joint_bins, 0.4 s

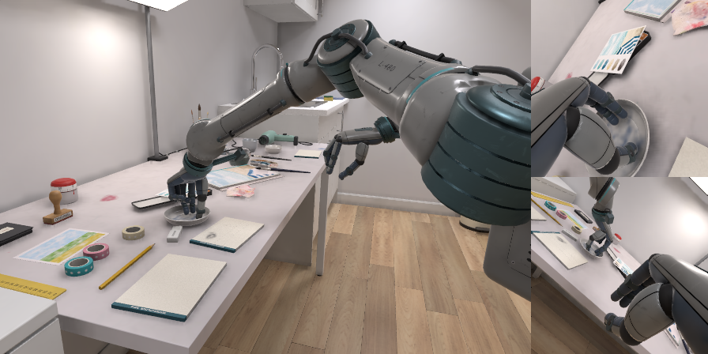R joints 102 37 72 93 -56 -25 -15, 599 44 117, 17 32 -93, 45 82 37, 17, tips 15 32 122, 21 64 123, 4 64 123, -12 65 120, -28 66 108. L joints 112 -10 -42 72 -109 34 126, 689 378 19, -1 0 -100, -96 -29 1, 34, tips 15 -23 122, 23 -72 123, 6 -72 123, -8 -31 78, -18 -33 70. Torso joints 664. Camera -155 503 340, 91 -33 -27, -34 -94 1

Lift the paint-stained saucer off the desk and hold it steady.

128 128 128 128 128 128 128 48 128 128 128 128 128 128 128 128 128 128 128 128 128 128 128 124 121 128 120 126 131 132 96 128 128 128 128 128 128 128 128 128 128 128 128 128 128 128 128
